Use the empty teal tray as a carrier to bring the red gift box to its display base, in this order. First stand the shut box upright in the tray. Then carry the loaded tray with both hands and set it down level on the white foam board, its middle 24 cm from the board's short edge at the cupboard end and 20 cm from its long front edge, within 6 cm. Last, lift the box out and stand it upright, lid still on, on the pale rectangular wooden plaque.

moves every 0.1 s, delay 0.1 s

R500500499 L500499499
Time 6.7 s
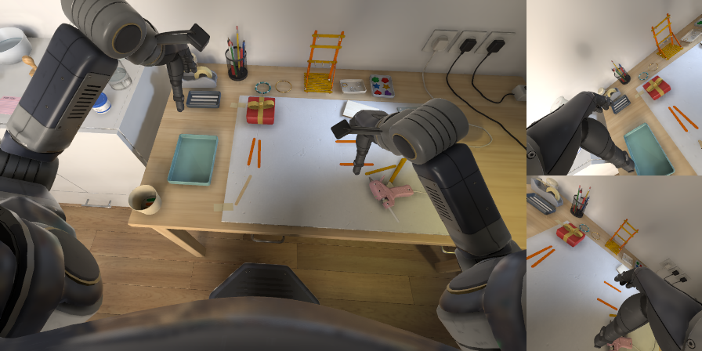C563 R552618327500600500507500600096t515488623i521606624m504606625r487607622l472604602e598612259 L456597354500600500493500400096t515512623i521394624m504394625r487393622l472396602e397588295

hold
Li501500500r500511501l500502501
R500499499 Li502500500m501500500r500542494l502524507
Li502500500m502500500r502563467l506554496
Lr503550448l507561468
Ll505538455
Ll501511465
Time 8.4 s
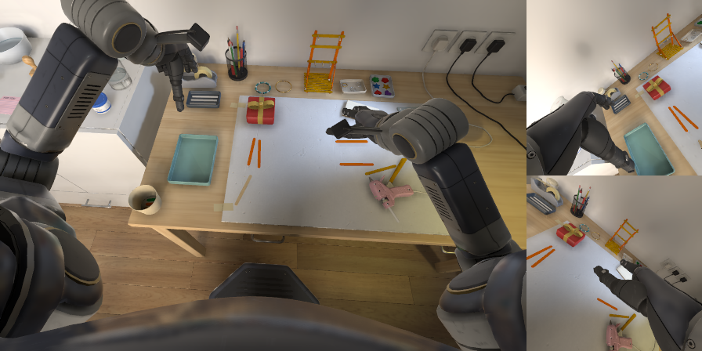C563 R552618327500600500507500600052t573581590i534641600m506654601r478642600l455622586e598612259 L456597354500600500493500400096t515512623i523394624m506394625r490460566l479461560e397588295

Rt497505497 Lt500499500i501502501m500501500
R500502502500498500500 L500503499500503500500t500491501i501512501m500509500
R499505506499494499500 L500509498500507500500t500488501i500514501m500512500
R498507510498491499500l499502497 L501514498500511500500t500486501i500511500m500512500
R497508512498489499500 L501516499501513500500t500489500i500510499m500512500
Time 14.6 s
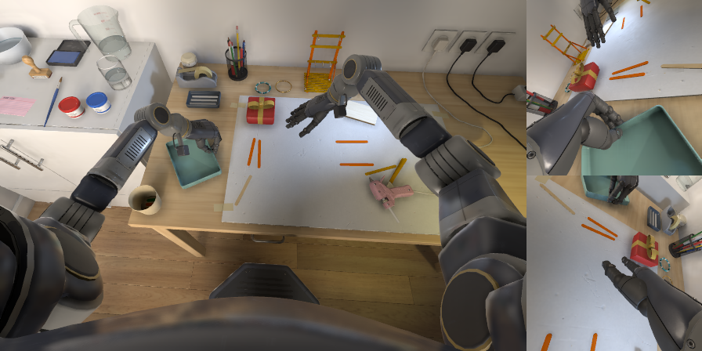C563 R545657371527596490411529535048t569588586i534645595m506656599r477648594l451622584e582593298 L455671363500600499417499444000t515461624i525450626m506448625r491459557l479459552e406612278

L494499507500481500500
L493499507501481500500r500499499l500499499
L492499506501482500500
L492499505500482500500
L491499504500481500500
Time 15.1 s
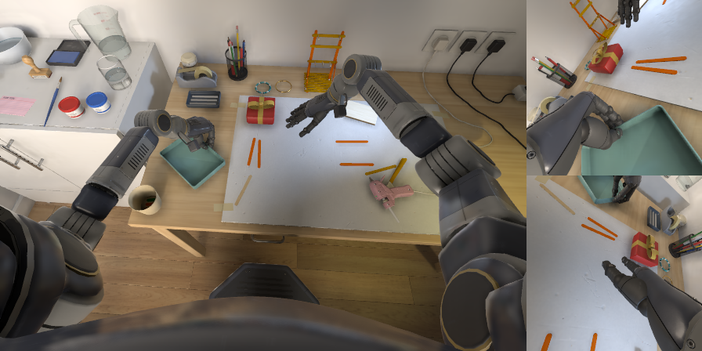C563 R545657371528596490411529535048t569588586i534645595m506656599r477648594l451622584e582593298 L451671367500600500441500419000t515461624i525450626m506448625r490458556l478458551e408616274

L491499504500481501500
L491499503500482501500
L491499503500482500500
L491499502500482500500e506504497
L491499501500483500500e506503498
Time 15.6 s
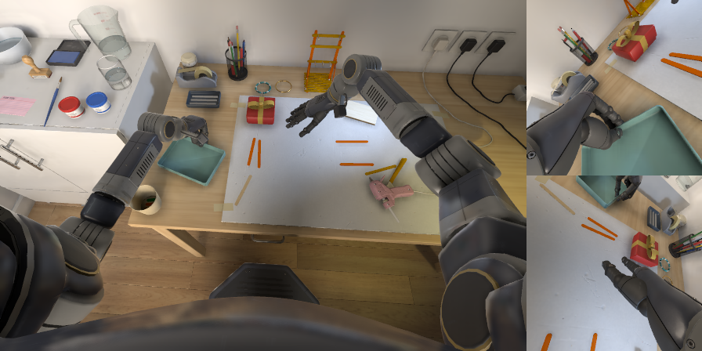C563 R545657371528596490411529535048t569588586i534645595m506656599r477648594l451622584e582593298 L446671369500600500473500404000t515461624i525450626m506448625r490458556l478458551e412619271

L492500500500485500500e507504498
L493500500500487500500e506504499
L496499499
L499499499500498501500
L500499499t503479491i496511495m500508496r500499500
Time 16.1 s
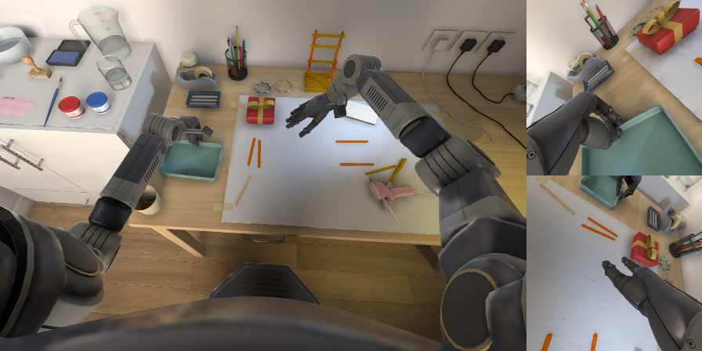C563 R545657371528596490411529535048t569588586i534645595m506656599r477648594l451622584e582593298 L442671370500600500494500400000t515461624i525450626m506448625r490458556l478458551e414621270

L501499499500500500500
hold
L500499499
Lt502489496i498505498m499504498
L500498499t500501500i500501500m499500500
